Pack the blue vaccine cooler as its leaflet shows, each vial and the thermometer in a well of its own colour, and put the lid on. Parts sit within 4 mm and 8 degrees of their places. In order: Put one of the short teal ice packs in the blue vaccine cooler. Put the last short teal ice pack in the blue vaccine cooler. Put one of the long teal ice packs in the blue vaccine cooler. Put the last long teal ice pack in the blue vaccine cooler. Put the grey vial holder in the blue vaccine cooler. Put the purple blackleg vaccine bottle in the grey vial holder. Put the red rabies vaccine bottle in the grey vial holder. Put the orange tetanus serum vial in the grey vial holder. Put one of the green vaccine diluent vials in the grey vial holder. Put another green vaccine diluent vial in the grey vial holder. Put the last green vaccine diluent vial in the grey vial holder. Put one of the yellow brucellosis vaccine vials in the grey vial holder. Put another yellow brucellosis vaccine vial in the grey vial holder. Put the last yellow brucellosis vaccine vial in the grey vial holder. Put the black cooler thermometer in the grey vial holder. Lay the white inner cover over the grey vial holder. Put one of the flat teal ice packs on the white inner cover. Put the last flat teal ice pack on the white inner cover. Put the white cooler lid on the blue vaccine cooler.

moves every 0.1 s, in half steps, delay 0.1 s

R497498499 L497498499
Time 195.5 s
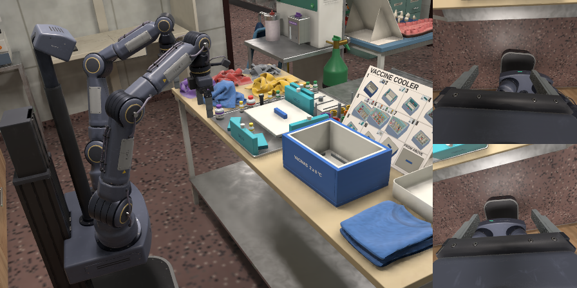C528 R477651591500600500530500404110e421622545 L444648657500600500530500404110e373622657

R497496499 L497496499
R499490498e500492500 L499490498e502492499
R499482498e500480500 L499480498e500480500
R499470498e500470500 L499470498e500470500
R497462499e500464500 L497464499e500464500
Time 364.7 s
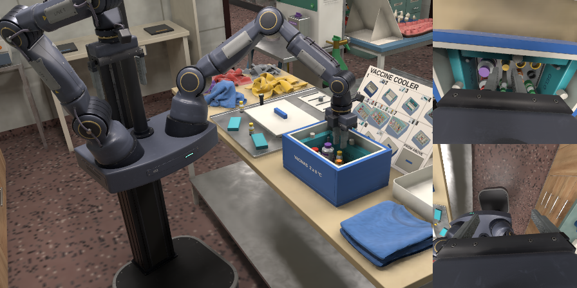C528 R432596510500600500423500436110e364557544 L589688586500600500545500411026e536587626

L464426562
L453450581
L445476593
L443494598
L444504595
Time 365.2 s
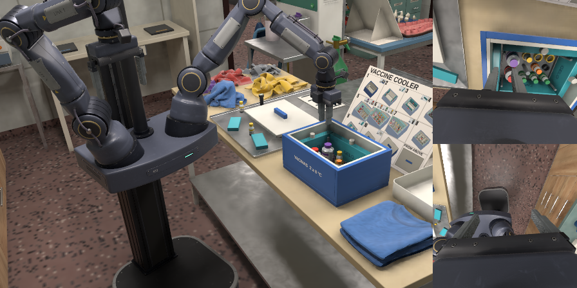C528 R432596510500600500423500436110e364557544 L576678609501600500545500411026e522573638

L442508599
L443508596
L442508599
L443510596
L443510596
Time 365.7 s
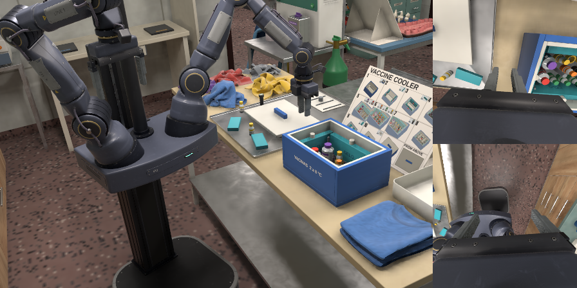C528 R432596510500600500423500436110e365557544 L564680631500600500545500411026e510566646

L443510598500500500503
L443508598
L443510596
L443510596
L443510596
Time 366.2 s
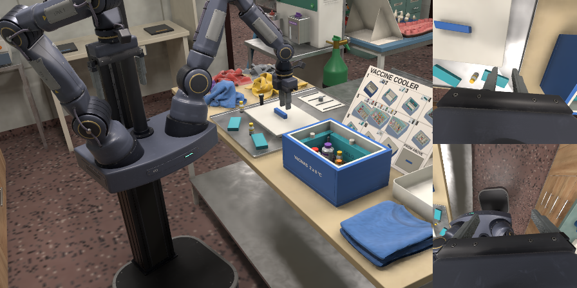C528 R432596510500600500423500436110e365557544 L549683657501600500545500411029e502562649

L444510595e484500518
L444510595e488502523
L443510596
L443508596
L443510596
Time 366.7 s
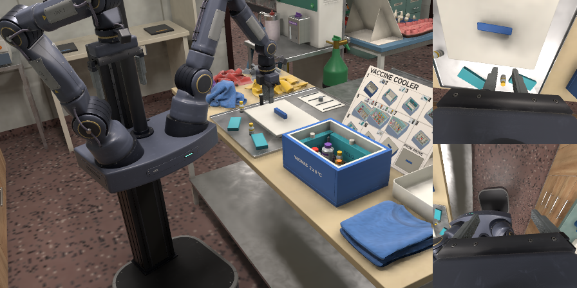C528 R432596510500600500423500436110e364557544 L535686682500600500545500411029e499563655

L444510595
L444510595
L443510598
L443512596
L444516594
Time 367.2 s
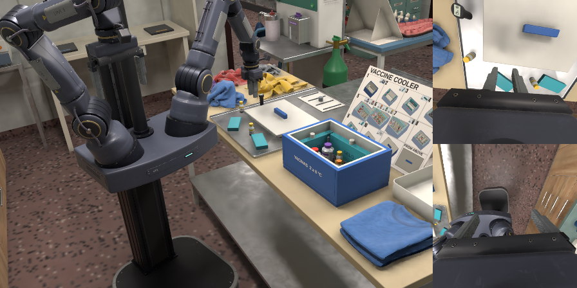C528 R432596510500600500423500436110e364557544 L521689707500600500545500411029e500568665

L444520595e511538550
L451528581e514542546
L464536562e517542543
L479530536e513532529
L490516516
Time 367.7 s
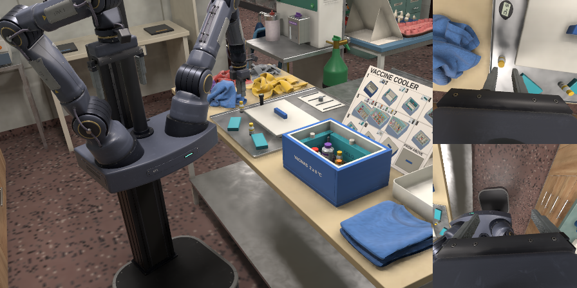C528 R432596510500600500423500436110e364557544 L510697726500600500545500411029e503578676

hold
hold
hold
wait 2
L501498497
hold
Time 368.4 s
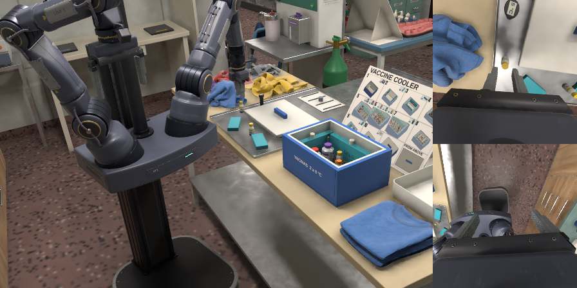C528 R432596510500600500423500436110e364557544 L510697726500600500545500411029e503578677

hold
hold
L500524500
L501546502
L500550500
L498536501
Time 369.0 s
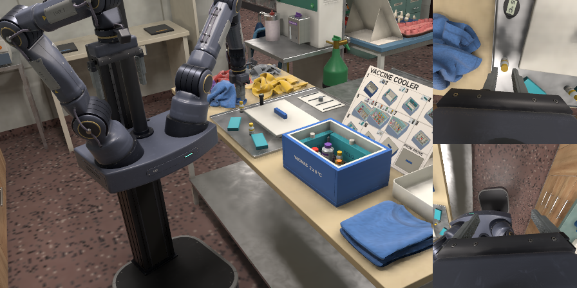C528 R432596510500600500423500436110e364557544 L510703726500600500545500411029e504583680

L498518501500500500500
hold
hold
L499498498500500500471
hold
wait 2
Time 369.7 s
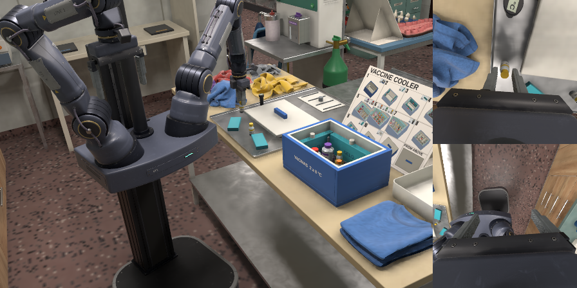C528 R432596510500600500423500436110e364557544 L510707727500600500545500411029e505584682

hold
hold
hold
hold
L497472499
L499444498
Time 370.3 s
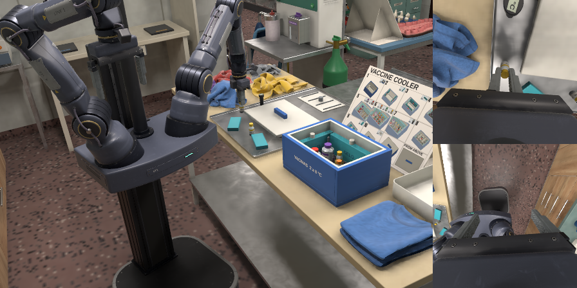C528 R432596510500600500423500436110e364557544 L510707726500600500545500411016e504583681

L503414492
L509400481
L519400460
L532416439
L543438419
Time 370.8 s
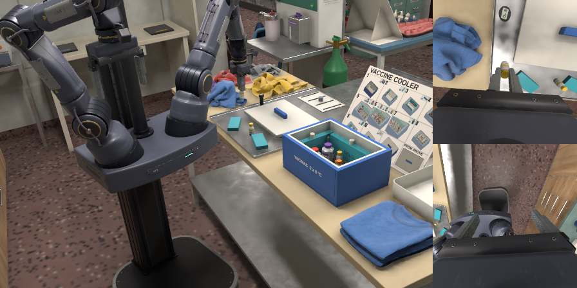C528 R432596510500600500423500436110e364557544 L513684721500600500545500411016e501569665

L550458407
L553476404
L556484400
L555488403
L556488400
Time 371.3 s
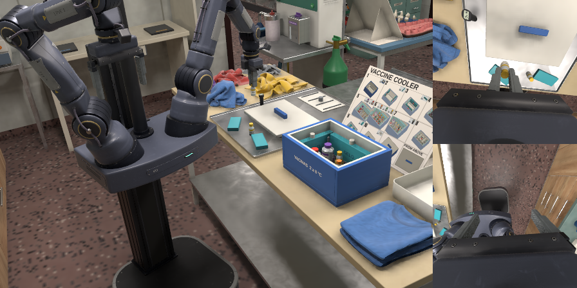C528 R432596510500600500423500436110e364557544 L527676696500600500545500411016e496560651

L556488400
L555490403
L554490401
L556488400
L556488400
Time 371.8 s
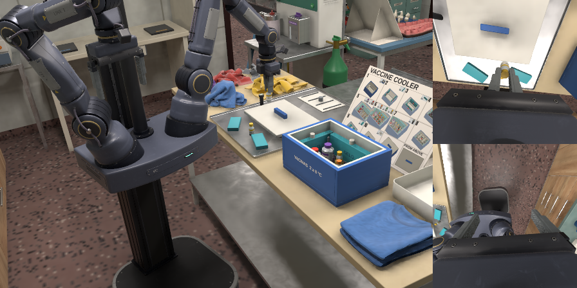C528 R432596510500600500423500436110e364557544 L543673668500600500545500411016e493558646

L558490399
L556490400
L554490401
L555490398
L556490400e541518503
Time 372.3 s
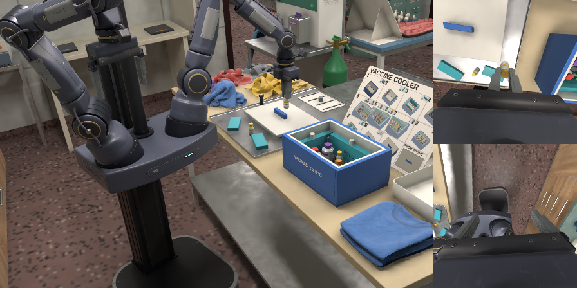C528 R432596510500600500423500436110e364557544 L556670644500600500545500411016e499560646

L557488402e547522501
L557488402e552526494
L554490401e555528486
L554490401
L554488401
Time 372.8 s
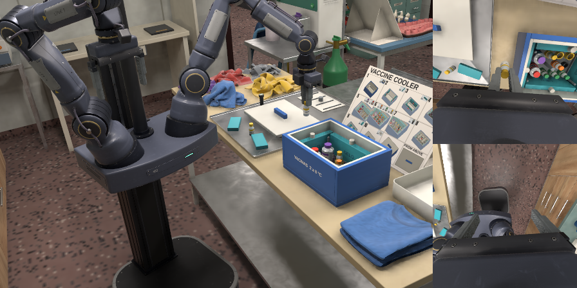C528 R432596510500600500423500436110e364557544 L573668615500600500545500411016e513567644

L554488401
L554490401
L552494402
L553504404
L554518405
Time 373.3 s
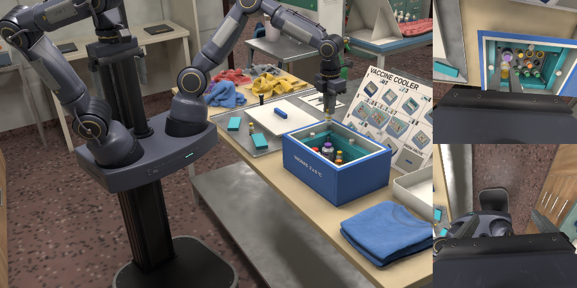C528 R432596510500600500423500436110e364557544 L587666590500600500545500411016e528578631

L548546417
L536572433e552570450
L521596460
L509600485
L502588499
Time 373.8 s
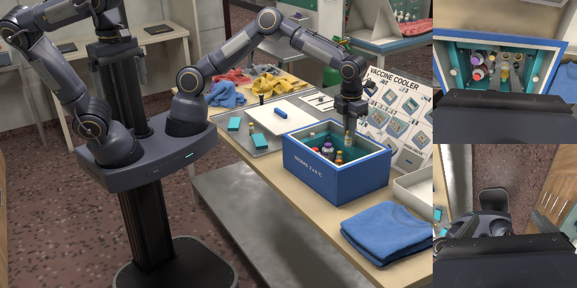C528 R432596510500600500423500436110e364557544 L595683575499600500545500411016e540594619

L499564503
L496536502
hold
hold
hold
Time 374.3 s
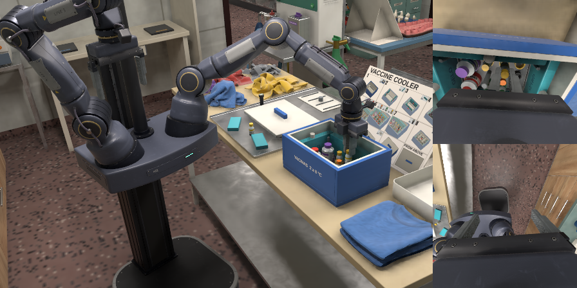C528 R432596510500600500423500436110e364557544 L595695575500600500545500411016e542598618

hold
hold
hold
L496496502
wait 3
L498504501
L498510501
L499512503
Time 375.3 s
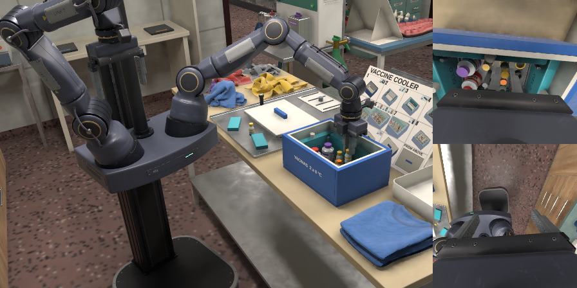C528 R432596510500600500423500436110e364557544 L595696575500600500545500411016e542599618

L498512501
L498514501
L498518501
L498518501
L498518501
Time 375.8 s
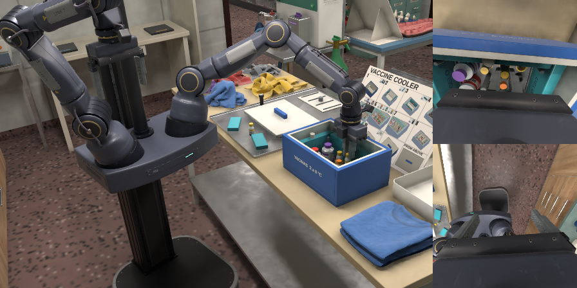C528 R432596510500600500423500436110e364557544 L595701575500600500545500411016e543601618

L498510501
hold
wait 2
L498500501500500500514
L498500501500500500511
hold
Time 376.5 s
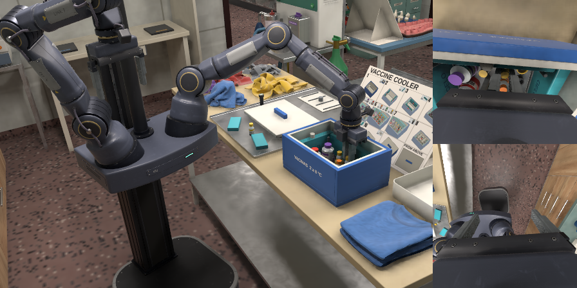C528 R432596510500600500423500436110e364557544 L595702575500600500545500411016e544602617

hold
L498494501
L498478501
L496458502
L490432507e484462518
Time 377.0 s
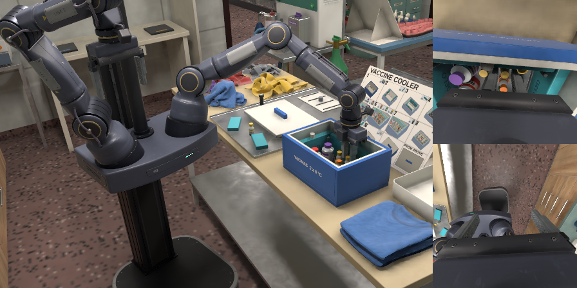C528 R432596510500600500423500436110e364557544 L595698575500600500545500411027e543600618

L481414517e476448529
L465416540
L447428561
L432450579
L426474584
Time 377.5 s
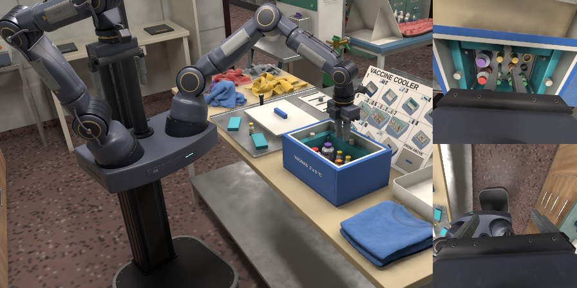C528 R432596510500600500423500436110e364557544 L587681584501600500545499411027e532582630

L422492590
L422498590
L422502590
L422502590501500502503
L421502588
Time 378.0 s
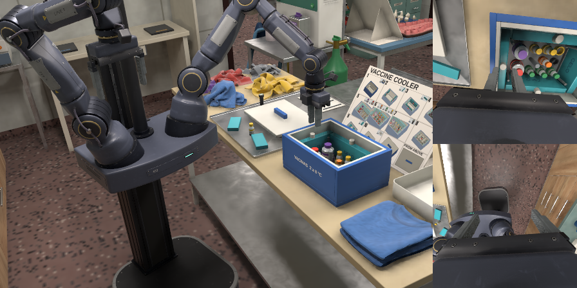C528 R432596510500600500423500436110e364557544 L566679610500600500545500411027e516569641

L420502589500500500504
L420502591
L422502590
L425502587
L422504590
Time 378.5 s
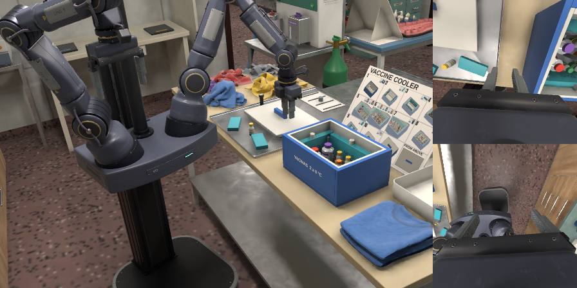C528 R432596510500600500423500437110e365557544 L546680633501600500545499411031e499560646

L422504590
L423504587
L423508587
L425518587
L431538580
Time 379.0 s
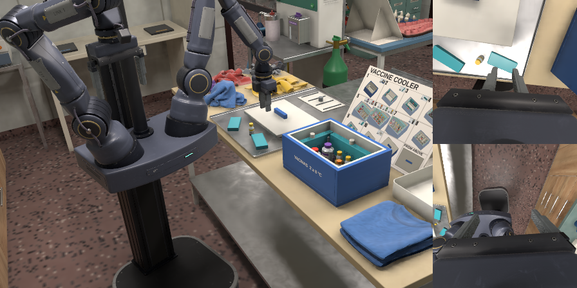C528 R432596510500600500423500436110e365557544 L526683656501600499545499411031e489556645

L441556568
L460564547e555532543
L478560525
L493534508
L496512502
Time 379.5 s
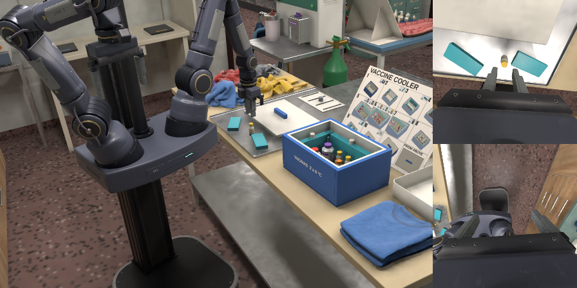C528 R432596510500600500423500436110e364557544 L517697666500600499545499411031e501563653

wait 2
L500498500
hold
L500498500
L502500499
hold
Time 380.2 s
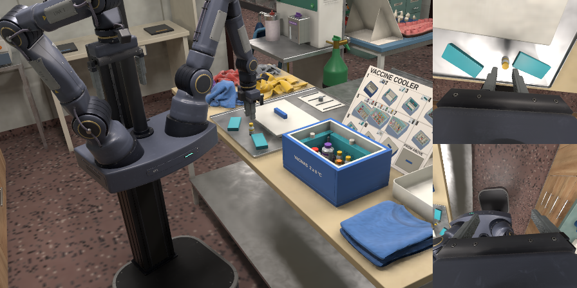C528 R432596510500600500423500436110e364557544 L518697666500600500545500411031e501563653

hold
L498498501
hold
L498512501
L497536499
L498548501
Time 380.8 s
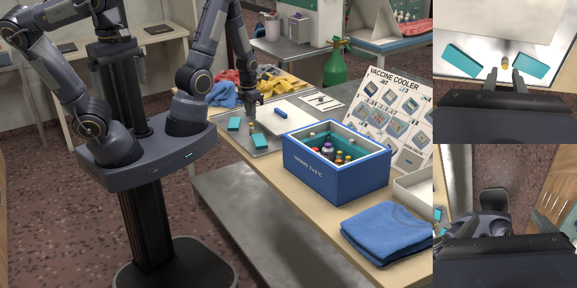C528 R432596510500600500423500436110e364557544 L518699666500600500545500411031e504566656

L500542500
L500528500
hold
hold
hold
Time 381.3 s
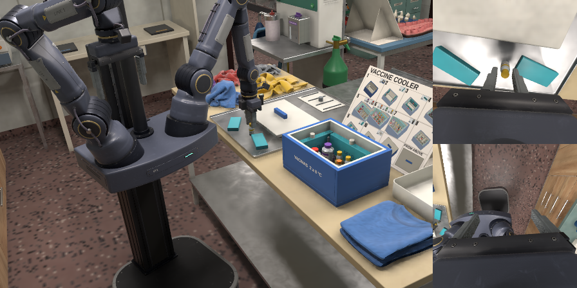C528 R432596510500600500423500436110e364557544 L518707666500600500545500411031e509571660

L497498499500500500470
hold
hold
hold
hold
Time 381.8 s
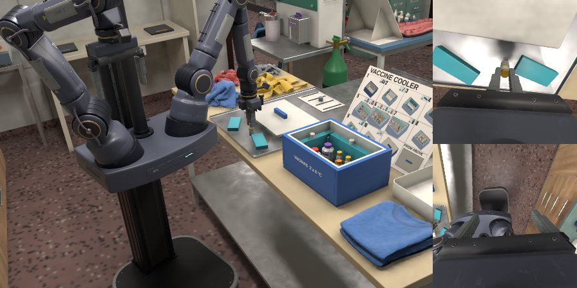C528 R432596510500600500423500436110e364557544 L517707666500600500545500411016e509571660

hold
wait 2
L500474500
L500446500
L498416501
L499398498
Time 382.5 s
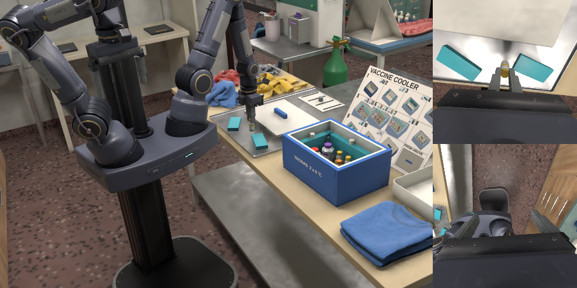C528 R432596510500600500423500436110e364557544 L518694667500600500545500411016e501563653

L506390489
L514394478
L532410459
L552428439
L564452423
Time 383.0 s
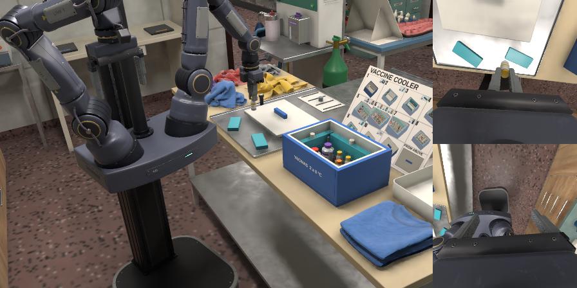C528 R432596510500600500423500436110e364557544 L524672658500600500545500411016e478553639

L568474417
L572488412
L572494412
L573498410
L571498413
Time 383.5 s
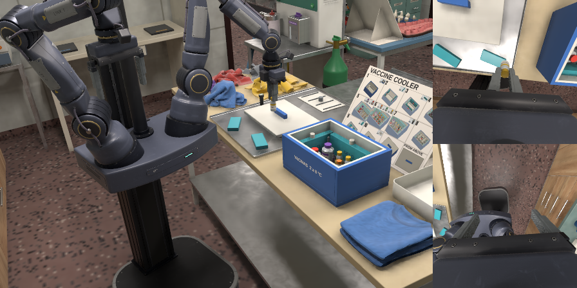C528 R432596510500600500423500436110e364557544 L543668636500600500545500411016e487555644

L572498412
L573496410e580534521
L571498413
L571498415
L570496411
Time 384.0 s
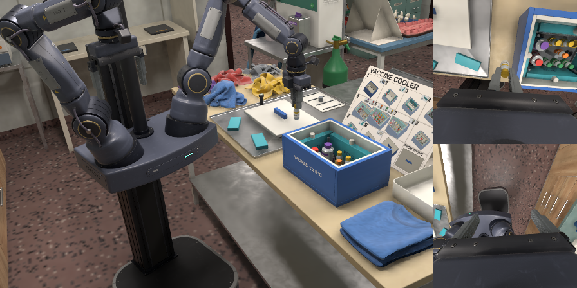C528 R432596510500600500423500436110e364557544 L562668612500600500545500411016e508565647

L570496411
L569496414
L569498414
L569498414e569558453
L569498414e566562446
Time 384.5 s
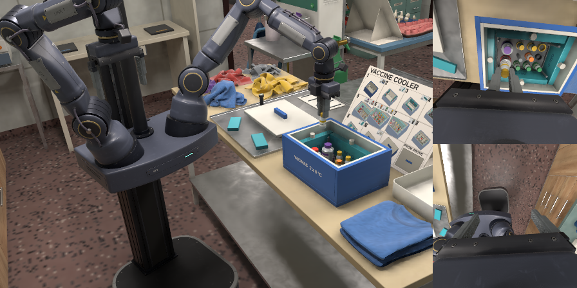C528 R432596510500600500423500436110e364557544 L581667589500600500545500411016e528578638

L569506414e562566437
L569518414
L560540424
L553562437
L535586460
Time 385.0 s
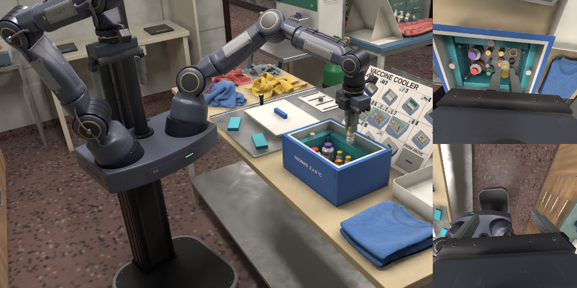C528 R432596510500600500423500436110e364557544 L599677567499600500545500411016e542597619

L519598478
L506590493
L502564499
L499536503
hold
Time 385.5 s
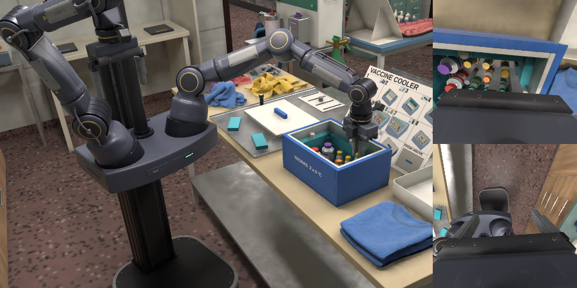C528 R432596510500600500423500436110e364557544 L600695565500600500545500411016e546608614

L496498502
hold
hold
L497504499e503510503
L496512500
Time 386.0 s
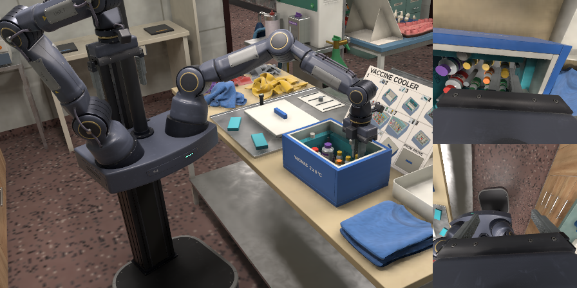C528 R432596510500600500423500436110e364557544 L600695565500600500545500411016e546609615

L496518502
L498520501
L498522501
L498522501
L498514501
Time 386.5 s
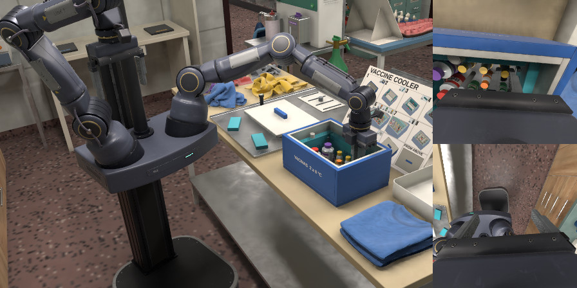C528 R432596510500600500423500436110e364557544 L600702565500600500545500411016e547612614

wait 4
L496498502
hold
hold
hold
L496498502500500500515
L496498502500500500511
hold
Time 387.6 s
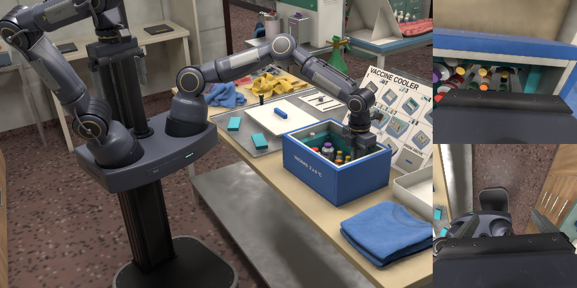C528 R432596510500600500423500436110e364557544 L600702565500600500545500411016e547612614

hold
hold
hold
L498488501
L498472501
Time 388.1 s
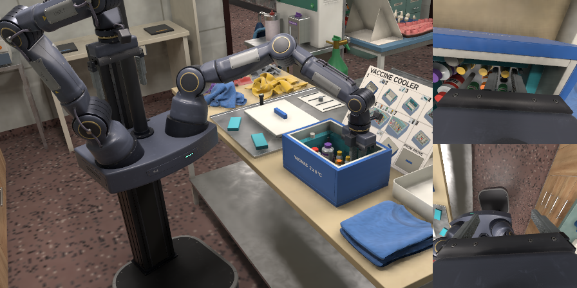C528 R432596510500600500423500436110e364557544 L600701565500600500545500411027e547612615

L498448501
L498428501
L493412510
L488402527
L478410554e476436553
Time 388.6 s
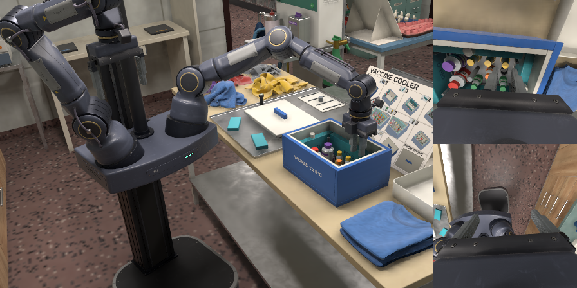C528 R432596510500600500423500436110e364557544 L599683567500600500545500411027e543600618

L467436578e470438570
L461464594e467442577
L459484604
L459498608
L458506607
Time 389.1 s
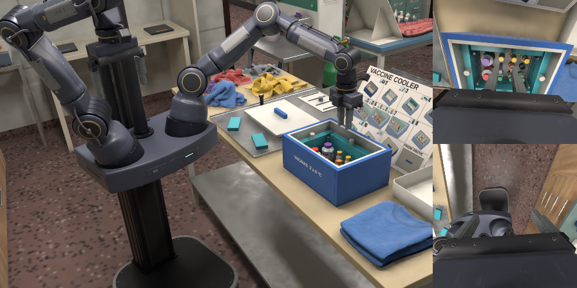C528 R432596510500600500423500436110e364557544 L591674589501600500545499411027e534585637

L457508605
L457510605
L459510604501500502503e456472548
L458510607e454474545
L458508607500500500504e454474538
